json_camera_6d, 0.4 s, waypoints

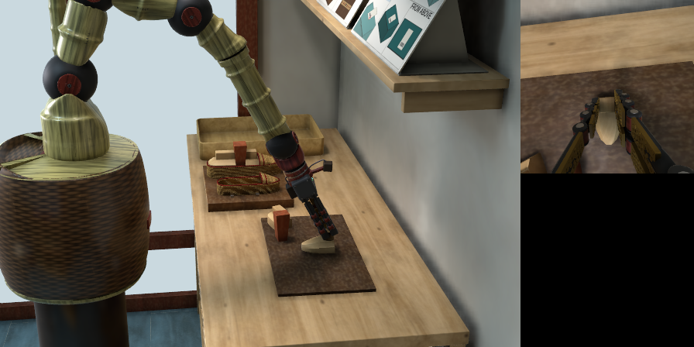R 183 148 2071, 45 82 35, 3 38 -92, 25. Camera 1006, 0 -92 -38
{"arm": {"position": [0.183, 0.148, 2.071], "rotation": [0.890, -0.432, -0.145, 0.034, 0.381, -0.924], "gripper": 0.025}}

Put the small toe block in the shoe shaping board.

{"arm": {"position": [0.166, 0.072, 2.061], "rotation": [0.879, -0.470, -0.081, 0.122, 0.385, -0.915], "gripper": 0.013}}
